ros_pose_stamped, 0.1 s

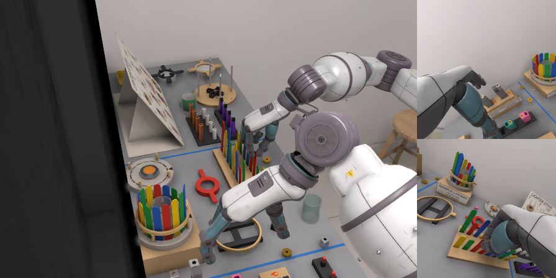R 648 -531 118, 8 -1 -100, 97 -21 8, 0, tips 22 48 154, 25 69 156, 9 54 93. L 858 -54 331, 0 0 -100, -100 0 0, 119, tips 22 14 152, 30 -130 154, 6 -130 154. Base. Camera 1068 451 975, -21 -77 -61, -96 27 -1
right_pose: {position: {x: 0.6479, y: -0.5310, z: 0.1185}, orientation: {x: 0.777, y: 0.628, z: 0.026, w: 0.030}}
right_gripper: {position: 0.0000}
right_thumb: {thumb_x: 0.0218, thumb_y: 0.0483, thumb_z: 0.1537}
right_index: {index_x: 0.0245, index_y: 0.0692, index_z: 0.1558}
right_middle: {middle_x: 0.0087, middle_y: 0.0541, middle_z: 0.0932}
left_pose: {position: {x: 0.8582, y: -0.0539, z: 0.3306}, orientation: {x: 0.707, y: -0.707, z: 0.000, w: 0.000}}
left_gripper: {position: 0.1190}
left_thumb: {thumb_x: 0.0215, thumb_y: 0.0136, thumb_z: 0.1519}
left_index: {index_x: 0.0299, index_y: -0.1296, index_z: 0.1536}
left_middle: {middle_x: 0.0058, middle_y: -0.1301, middle_z: 0.1545}
base: {forward: 0.0000, left: 0.0000, turn_left: 0.000}

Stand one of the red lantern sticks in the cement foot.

right_pose: {position: {x: 0.6480, y: -0.5312, z: 0.1167}, orientation: {x: 0.777, y: 0.628, z: 0.026, w: 0.030}}
right_thumb: {thumb_x: 0.0217, thumb_y: 0.0522, thumb_z: 0.1517}
right_index: {index_x: 0.0255, index_y: 0.0639, index_z: 0.1538}
right_middle: {middle_x: 0.0079, middle_y: 0.0545, middle_z: 0.0927}
left_pose: {position: {x: 0.8581, y: -0.0536, z: 0.3305}, orientation: {x: 0.708, y: -0.707, z: 0.000, w: 0.000}}
base: {forward: 0.0000, left: 0.0001, turn_left: 0.000}
